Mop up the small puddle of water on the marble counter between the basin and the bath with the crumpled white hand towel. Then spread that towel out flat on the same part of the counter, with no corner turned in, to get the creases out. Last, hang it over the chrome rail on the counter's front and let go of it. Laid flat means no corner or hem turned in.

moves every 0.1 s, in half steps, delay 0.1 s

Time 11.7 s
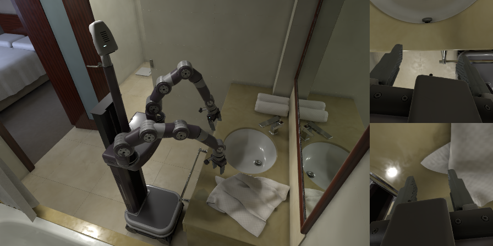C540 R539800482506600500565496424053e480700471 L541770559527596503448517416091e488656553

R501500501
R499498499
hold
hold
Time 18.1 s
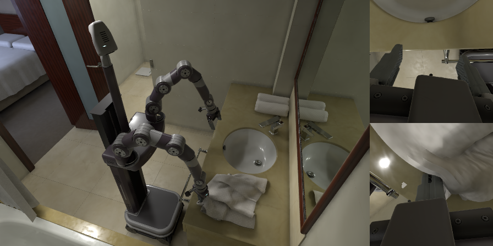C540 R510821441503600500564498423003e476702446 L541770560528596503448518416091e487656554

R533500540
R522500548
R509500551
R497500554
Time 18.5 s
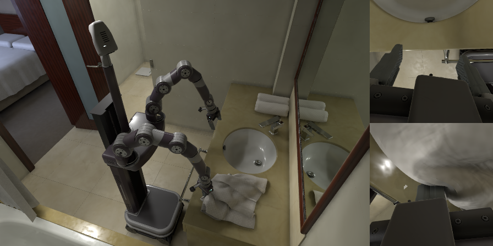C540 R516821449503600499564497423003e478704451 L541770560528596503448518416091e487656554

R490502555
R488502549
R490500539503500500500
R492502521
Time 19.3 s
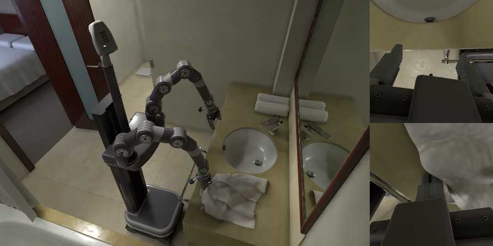C540 R514821461504600500564498423003e478703460 L541770560528596503448518416091e487656554

R501440513500496497500 L493500504501502499500
R508412517499496493500 L488500508502504496500
R508398520500494492500 L487502509503504494500
R508390520502494493500 L487504509503504494500
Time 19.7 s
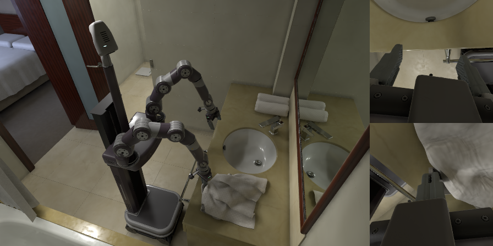C540 R516808464508600500566495425003e475694462 L539770561529596503447519418091e487655554

R508390520502494493500 L487502509503504494500
R509390522500494492500 L488502511503504494500
R509390522500494492500 L488502511503504494500
R510388523500494492500 L488504511503504494500
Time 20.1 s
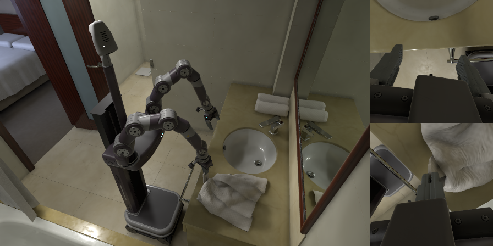C540 R518785469514599501569491428003e467676464 L537771563533594505445523420091e486655555

R510388523500494492500 L489504512503506494500
R510390526502494490500 L491504514503508492500
R511392527504496486500 L492506515503510489500
R514392533505498482500 L496508517505512487500
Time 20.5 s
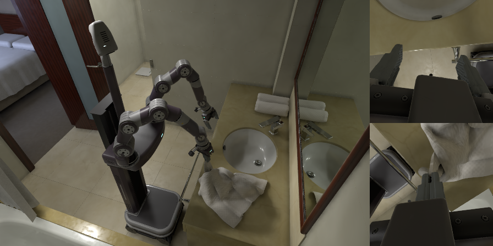C540 R520762475522598503571486431003e457661465 L536773566538592505443528423091e486656557

R514392536507498481500 L498510518505516485500
R516392539507498478500 L499510517505518482500
R518394541507498478500 L501510518505518482500
R518394541510498478500 L499512520505518482500
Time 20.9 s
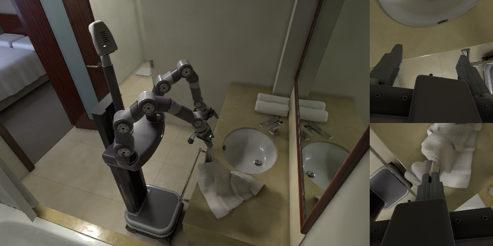C540 R524737484538592508569477431003e443649466 L536775571550586503437539433091e487659563

R518394541510500478500 L499512520504520480500
R518394541510500478500 L501512518504520480500
R516394539511498476500 L501510518504518480500
R514398539511498476500 L499510517502518482500
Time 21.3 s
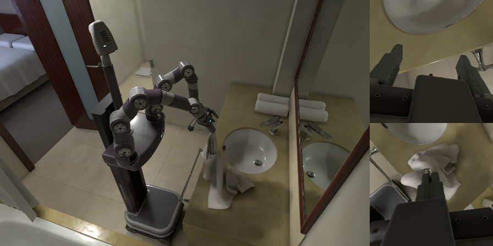C540 R528715493552584514565472429003e435644466 L537779575562579497434550443091e489665571

R515402538511498479500 L498508513499520482500
R511416533511498482500 L497508508495520486500
R510432526508498485500 L497508506491520490500
R508448520506500489500 L497506500486522494500
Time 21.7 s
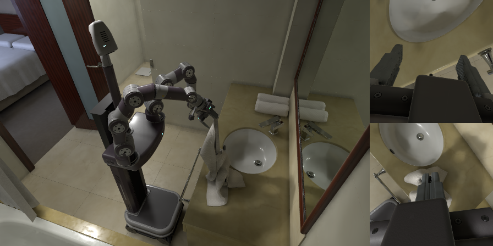C540 R531699499562576520562469428003e431642466 L537781577568572487433555451091e489670578

R505458517505500490500 L496504496482524498500
R502468514506498492500 L493504490480526502500
R502472511505498493500 L493502490479526503500
R502472509505500493500 L491502490478526506500
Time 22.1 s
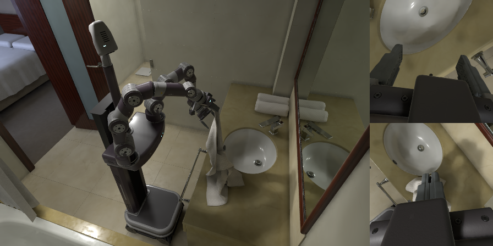C540 R533691503566571524561468427003e430641467 L536782576565568466425549457091e488674587

R502472511505500493500 L489502491480526508500
R502472511505500493500 L491504490481526509500
R502472511503500494500 L491504490482528510500
R502472511505498493500 L489504491482528513500
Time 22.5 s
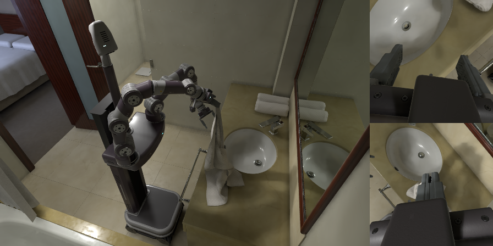C540 R534685506569568526559467426003e429641467 L535783574552565445415539465091e489679593

R502472511505498493500 L488502492484528515500
R501472510505500493500 L488502492485528516500
R501472510503500494500 L488504492486528518500
R502472511505500493500 L488504492488528519500
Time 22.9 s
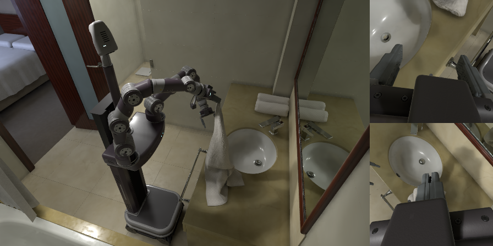C540 R535680509572564528558467426003e429640467 L533784573532562428405525480091e492685596

R501472513505498493500 L486504494489528521500
R501472513505498493500 L486502494491528519500
R501472510505500493500 L485502495492528521500
R500476508503500494500 L487502498496524520500
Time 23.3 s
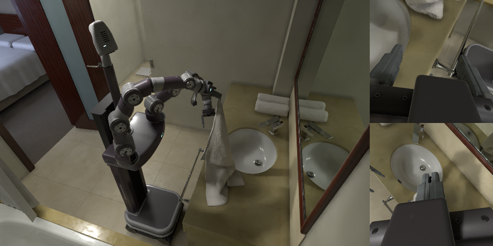C540 R536674512574560531558467425003e429640468 L531785572506559419400509499091e496693595

R498480507502500496500 L490502498498518515500
R498488504 L493500495498510507500
R497494500501500499500 L496498498
L496498498500500500500
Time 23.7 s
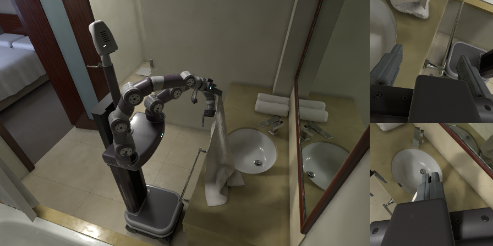C540 R537672513575558531557467425003e429640468 L529786572492557419401500510091e499699594

hold
hold
hold
hold
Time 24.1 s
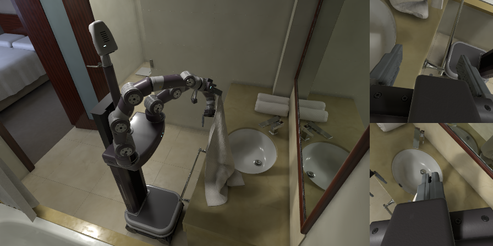C540 R537672513575558531557467425003e429640468 L529786572492557419401500510091e499699594

hold
hold
hold
hold
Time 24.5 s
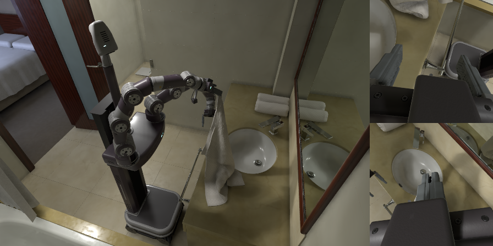C540 R537672513575558531557467425003e429640468 L529786572492557419401500510091e499699594

hold
hold
hold
hold
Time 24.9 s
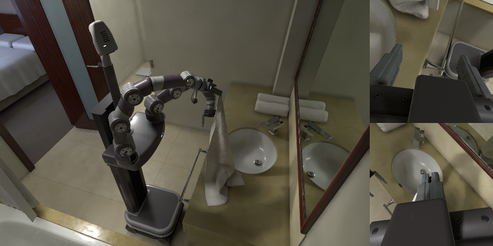C540 R537672513575558531557467425003e429640468 L529786572492557419401500510091e499699594

hold
hold
hold
hold
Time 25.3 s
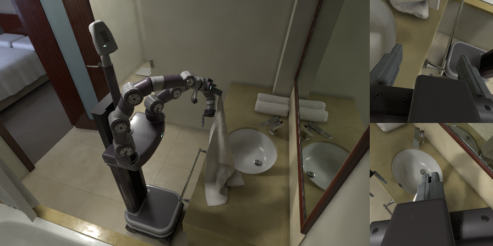C540 R537672513575558531557467425003e429640468 L529786572492557419401500510091e499699594

hold
hold
hold
hold
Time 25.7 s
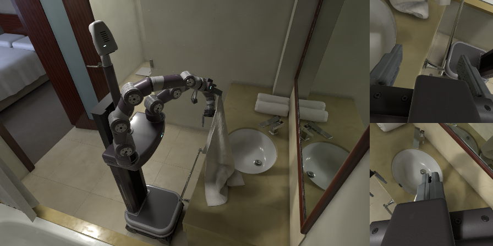C540 R537672513575558531557467425003e429640468 L529786572492557419401500510091e499699594

hold
hold
hold
hold
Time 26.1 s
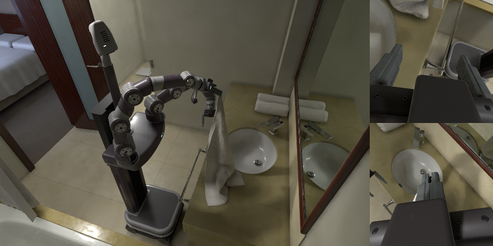C540 R537672513575558531557467425003e429640468 L529786572492557419401500510091e499699594

hold
hold
hold
hold
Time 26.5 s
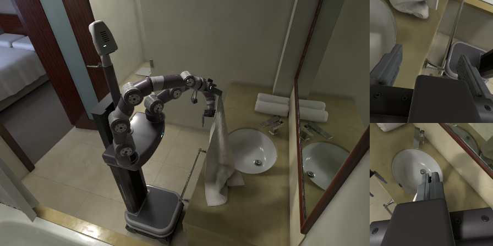C540 R537672513575558531557467425003e429640468 L529786572492557419401500510091e499699594

hold
hold
hold
hold
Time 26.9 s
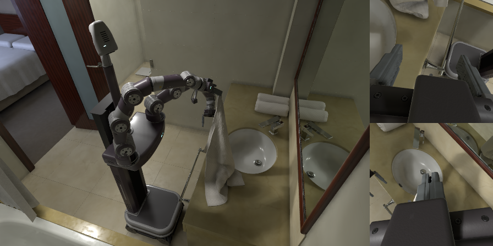C540 R537672513575558531557467425003e429640468 L529786572492557419401500510091e499699594

hold
hold
hold
hold
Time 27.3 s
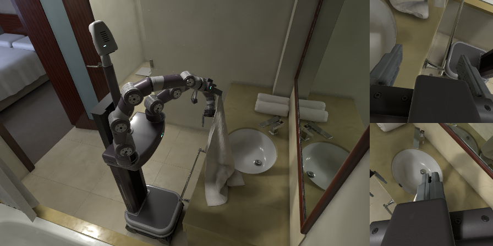C540 R537672513575558531557467425003e429640468 L529786572492557419401500510091e499699594

hold
hold
hold
hold
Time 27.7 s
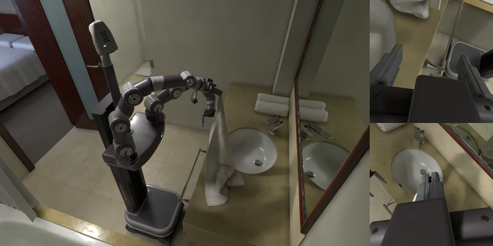C540 R537672513575558531557467425003e429640468 L529786572492557419401500510091e499699594

hold
hold
hold
hold
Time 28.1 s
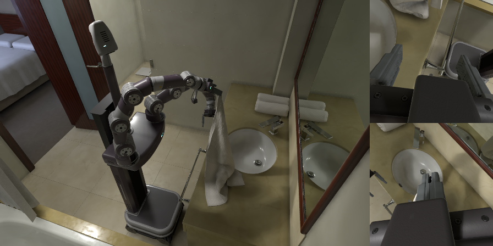C540 R537672513575558531557467425003e429640468 L529786572492557419401500510091e499699594

hold
hold
hold
hold
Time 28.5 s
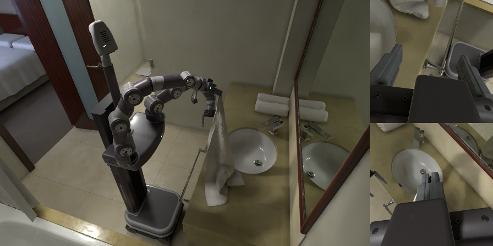C540 R537672513575558531557467425003e429640468 L529786572492557419401500510091e499699594

hold
L494504478500498500497
L489510456499496499500
L485516436500494497500
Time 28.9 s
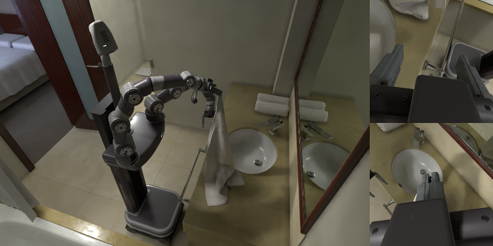C540 R537672513575558531557467425003e429640468 L528787568493557418400500509088e500698592

L482518424500494497495
L480520421500494500500
L480520421500494500500
L480520421500494500500
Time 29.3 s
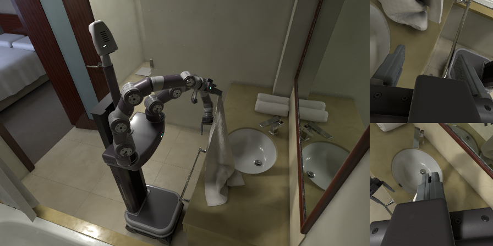C540 R537672513575558531557467425003e429640468 L525791553496557418400501505083e502696587

R496496498 L480520421500494500496
L481518423500496500500
L484518423501496501500
L489516429
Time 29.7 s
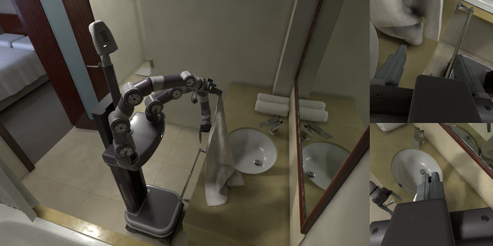C540 R537671513575558531557467425003e429640468 L522797535499557418400500501079e507697576

L493512433500498500500
L496508436
L499506439499500499460
L500506449499500499460
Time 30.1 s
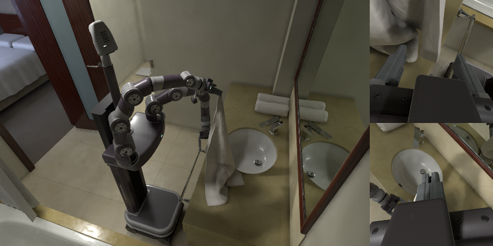C540 R537672513575558531557467425003e429640468 L521799523500557418400500500079e509698568

L498504462500498500460
L498500480500498500461
L499498493
hold
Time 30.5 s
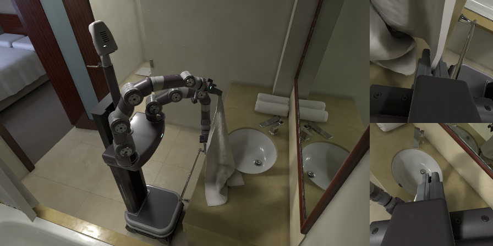C540 R537672513575558531557467425003e429640468 L521800516500557418400499500007e510699562

hold
hold
hold
hold
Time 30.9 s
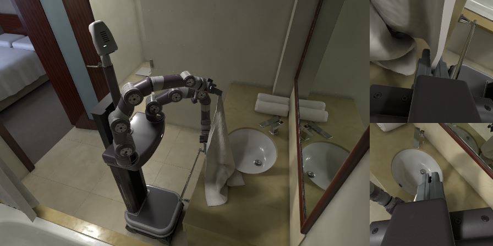C540 R537672513575558531557467425003e429640468 L521800516500557418400500500007e510699562

hold
hold
hold
hold
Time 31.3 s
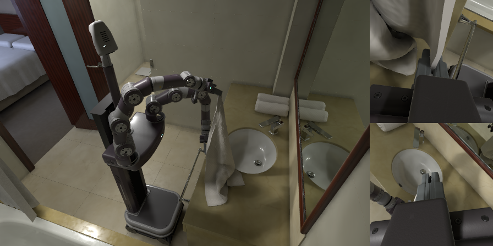C540 R537672513575558531557467425003e429640468 L521800516500557418400500500007e510699562

R496496490499500499500 L504486499500496492500
R494496481497500497500 L511476501498492483500
R490496474497502497500 L515466502497490479500
R490496471496502498500 L521460502496488474500
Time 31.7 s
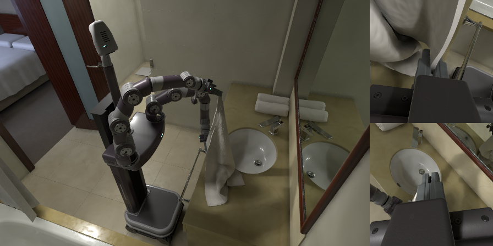C540 R537671511576557531557465425003e428640468 L523797516507556418400507496007e510697562

R492496470494502497500 L524458503499484472500
R493496469494502497500 L523458501500484470500
R493496469494502497500 L523458501501484472500
R492496467493502498500 L524456503503484473500
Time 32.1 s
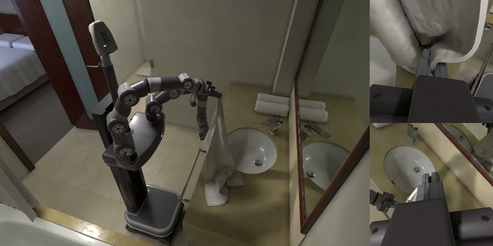C540 R535671504577557527555461426003e425639465 L529788517530552420406529484007e506689562

R492496467493502498500 L522456504504484472500
R492496470494502497500 L520458504507484472500
R492494470494502497500 L522458504510484472500
R492496467496502498500 L522458504510484472500
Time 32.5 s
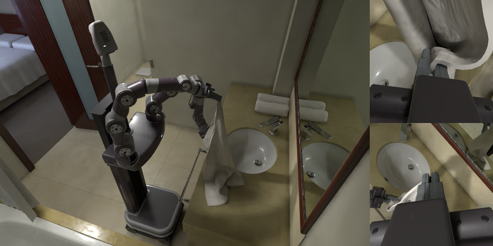C540 R535671499578557524554458427003e423638464 L534780518546549426414546477007e504684561

R492496467496502498500 L521458505511482474500
R492496470494504497500 L521458505514482474500
R492496470493504498500e493500498 L521458505515482475500e491472473
R490496468493502498500 L522458507517482474500
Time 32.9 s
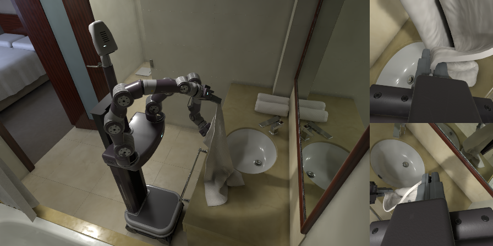C540 R534670492580557521552454428003e421638462 L539771519564545437428564472007e500678556

R493496469493502498500 L522458507518482475500
R493496469493502498500 L519458507520482477500
R492494470494502497500 L519458507521480478500
R490494468494502497500 L521456508522480480500
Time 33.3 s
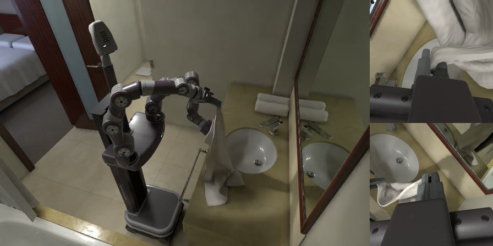C540 R533670485581557517550450429003e418638461 L544762521580540455446580475007e496670547

R492496467493502498500 L518456508524480481500
R490496466493504498500 L518454508523480484500
R488494457490504498500 L514446504520482487500
R484492447489504497500 L508436500517486492500
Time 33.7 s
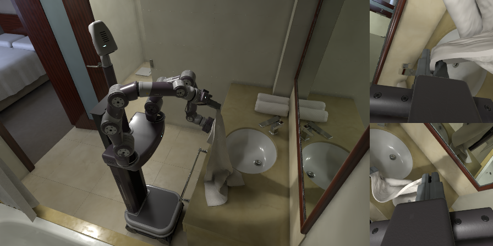C540 R531669479581557513548446431003e416637460 L548754523588537471457588481007e492665541

R481490434486506496500 L504422496513492496500
R477486421482506498500 L500412492508496500500
R473486411477508499500 L498402489504500504500
R472486404476510497500 L497394484501502507500
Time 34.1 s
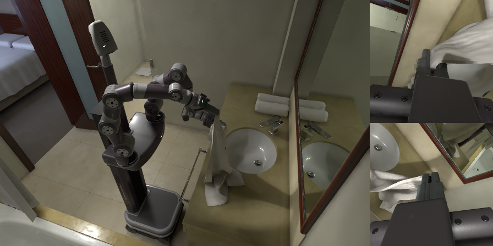C540 R527667461583556502545437437003e410637459 L549734522590538479459590487007e473648539

R472484401475510499500 L494392484501504507500
R471484399474510502500 L494392484501504507500
R471484399474510502500 L495394486498504507500
R471484399474510502500 L495392486498502507500
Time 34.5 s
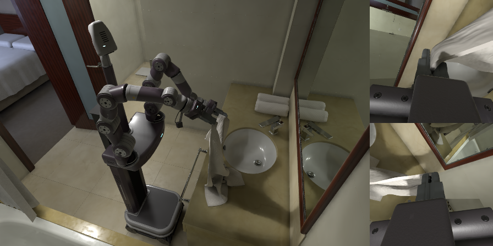C540 R522665443583555489541428445003e407637459 L548715519588542477454588488007e457639543

R471484399474510504500 L495392486501502507500
R470484398474512504500 L494394484501504507500
R470484398474512507500 L495394486501504507500
R471484399474512507500 L494394484500504508500
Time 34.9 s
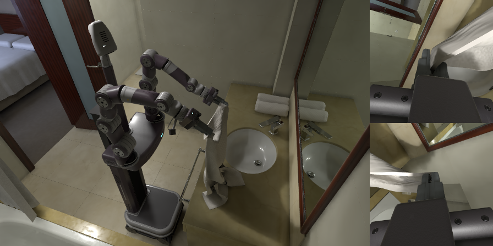C540 R516662419579554472541419457003e405636459 L547689515585547475449585489007e438634548

R471486399476510509500e510478496 L494394484500504508500e481500506
R471486402476510509500 L494398484501504507500e486500505
R475490412478510509500 L495410486501502507500e494498503
R478488431484508506500 L496428490
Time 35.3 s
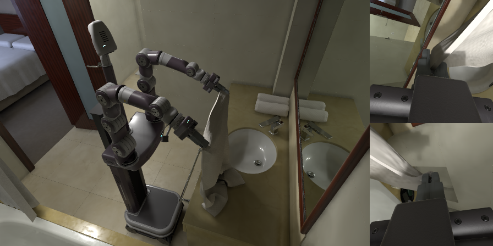C540 R511660402574554460543416467003e407634458 L547670512581552474445583491007e434634549

R486492461490506504500 L496458496
L497486500500502500500
hold
hold
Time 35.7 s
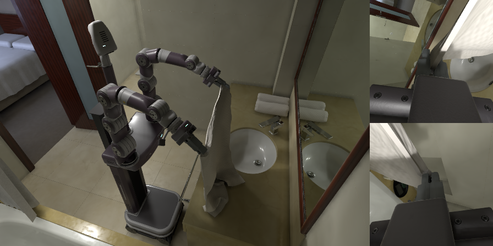C540 R509658395572553455544415470003e409634457 L546663511581553473443582491007e434633549

hold
R499498499500500500500 L499498501
R499492499e501494499 L499492501e500494500
R497482500e500482500 L499482501e500482500
